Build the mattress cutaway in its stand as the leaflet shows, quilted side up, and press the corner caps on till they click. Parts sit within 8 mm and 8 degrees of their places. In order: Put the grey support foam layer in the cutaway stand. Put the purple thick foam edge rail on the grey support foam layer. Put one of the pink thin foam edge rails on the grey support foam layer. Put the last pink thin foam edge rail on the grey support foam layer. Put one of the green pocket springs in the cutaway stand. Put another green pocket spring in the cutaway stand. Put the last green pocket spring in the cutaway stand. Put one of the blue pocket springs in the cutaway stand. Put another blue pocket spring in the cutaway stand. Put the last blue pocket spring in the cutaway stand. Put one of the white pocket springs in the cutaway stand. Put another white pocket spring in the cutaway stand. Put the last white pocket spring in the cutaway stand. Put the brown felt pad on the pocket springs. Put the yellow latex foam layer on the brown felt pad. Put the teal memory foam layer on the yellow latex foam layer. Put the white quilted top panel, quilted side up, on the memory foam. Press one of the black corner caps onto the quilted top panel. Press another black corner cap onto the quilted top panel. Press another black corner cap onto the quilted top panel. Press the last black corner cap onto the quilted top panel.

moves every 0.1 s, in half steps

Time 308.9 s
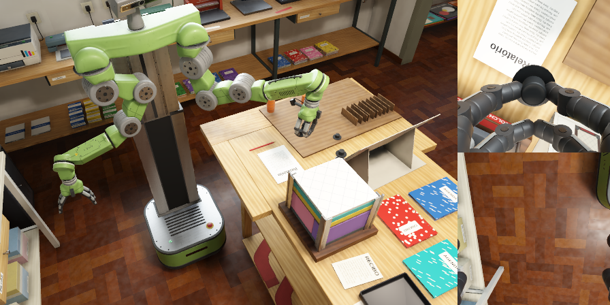C545 R307819493488599492591514539126t518426647i518574647m482574647r482426647e377740538 L567752522492600499564506577016t518515646i518484646m482494643r482506643e503711551

L472472395498498494500
L470470397
L467468399498496497500e496480452
L466470400499496496500e497486449
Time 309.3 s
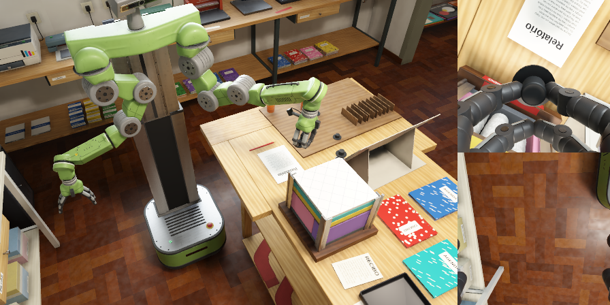C545 R307819492488599492591514539126t518426647i518574647m482574647r482426647e377740538 L562748503495600499563504578016t518515646i518484646m482494643r482506643e502706541

L466466400499498496500e495482447
L464464401499498496500e498476443
L462464402499498496500e497476442
L461466403499496496500e497478439
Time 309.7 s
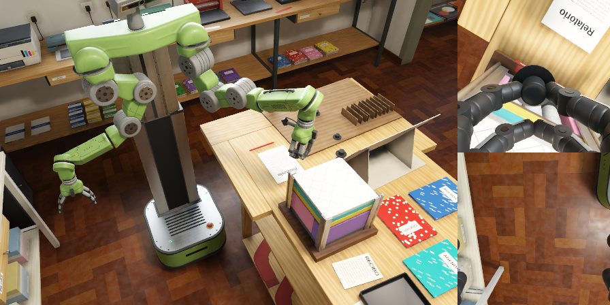C545 R307819492488599492591514539126t518426647i518574647m482574647r482426647e377740538 L554740479498600500561501579016t518515646i518484646m482494643r482506643e501702529

L462466409
L465468420499498498500
L475474442499498498500
L483484465
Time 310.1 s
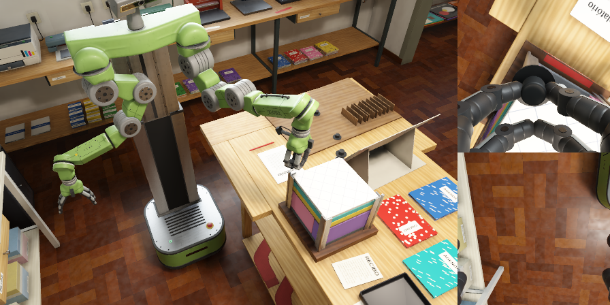C545 R307819492488599492591514539126t518426647i518574647m482574647r482426647e377740538 L548734462499600501560500580016t518515646i518484646m482494643r482506643e501695518

L493492486
L496496498499500498500
hold
hold
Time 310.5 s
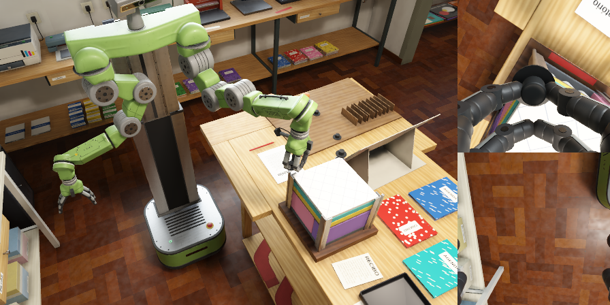C545 R307819493488599492591514539126t518426647i518574647m482574647r482426647e377740538 L547734460500600500559500580016t518515646i518484646m482494643r482506643e500694517

hold
hold
L498498504
L497498507
hold
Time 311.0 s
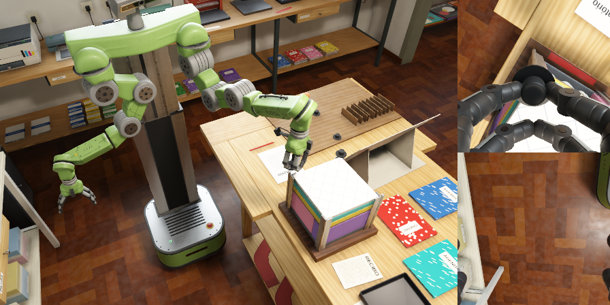C545 R307819492488599492591514539126t518426647i518574647m482574647r482426647e377740538 L547734461500600500559500580016t518515646i518484646m482494643r482506643e500695517

hold
hold
L497510502
L497522502
L496532505501500497500
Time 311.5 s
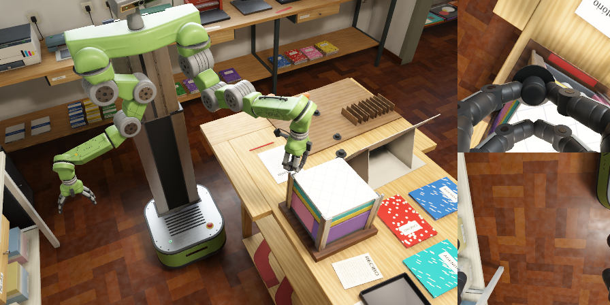C545 R307819492488599492591514539126t518426647i518574647m482574647r482426647e377740538 L547736461500600500559500580016t518515646i518484646m482494643r482506643e500697517

L496536505
L496532505501500497500
L497524502
L498518501
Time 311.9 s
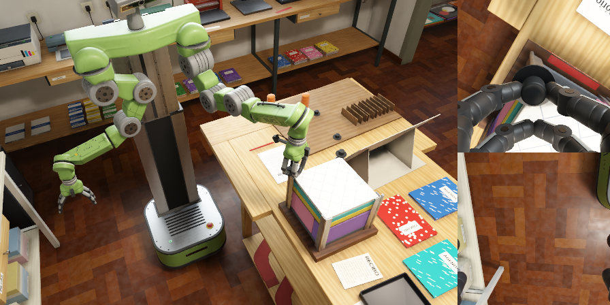C545 R307819493488599492591514539126t518426647i518574647m482574647r482426647e377740538 L547742461502600501559498580016t518515646i518484646m482494643r482506643e499703518

L498518501
L499518503
L499516503
L499520503
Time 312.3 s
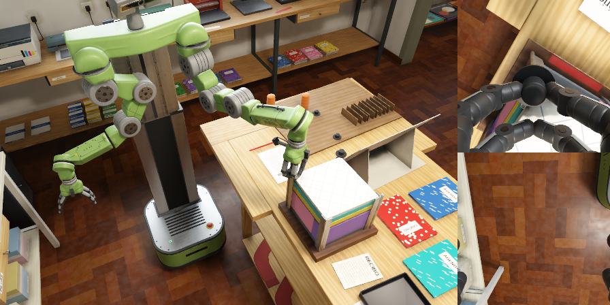C545 R307819493488599492591514539126t518426647i518574647m482574647r482426647e377740538 L547745461502600500560498580016t518515646i518484646m482494643r482506643e499705518

L499526503
hold
hold
L499516503
